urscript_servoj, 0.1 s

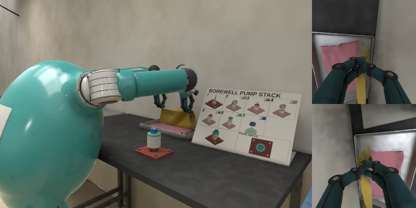R joints 104 45 -68 68 77 -82 -134, 681 -142 131, 35 1 -94, -94 0 -35, 0, tips 0 -5 142, 12 8 145, -12 5 145. L joints 106 34 -66 61 -108 85 50, 679 65 130, 35 1 -94, 94 0 35, 0, tips 0 1 141, 12 -4 145, -12 2 142. Torso joints 438. Base. Camera -352 -858 356, 72 68 -15, 69 -72 1
servoj([1.8165, 0.7930, -1.1834, 1.1913, 1.3388, -1.4266, -2.3435]) # right
rq_move(255) # right
set_thumb([0.000, -0.005, 0.142]) # right
set_index([0.012, 0.008, 0.145]) # right
set_middle([-0.012, 0.005, 0.145]) # right
servoj([1.8569, 0.5917, -1.1601, 1.0711, -1.8826, 1.4755, 0.8755]) # left
rq_move(255) # left
set_thumb([0.000, 0.001, 0.141]) # left
set_index([0.012, -0.004, 0.145]) # left
set_middle([-0.012, 0.002, 0.142]) # left
set_torso([0.438])
set_base([0.000, 0.000, 0.0000])

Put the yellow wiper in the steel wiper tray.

servoj([1.7856, 0.8279, -1.2080, 1.2889, 1.3783, -1.4416, -2.2879]) # right
set_thumb([0.000, 0.018, 0.127]) # right
set_index([0.012, -0.014, 0.133]) # right
set_middle([-0.012, -0.015, 0.133]) # right
servoj([1.8106, 0.6220, -1.1576, 1.1737, -1.8522, 1.5101, 0.9338]) # left
set_thumb([0.000, -0.020, 0.126]) # left
set_index([0.012, 0.018, 0.132]) # left
set_middle([-0.012, 0.016, 0.134]) # left
set_base([0.000, 0.000, 0.0001])
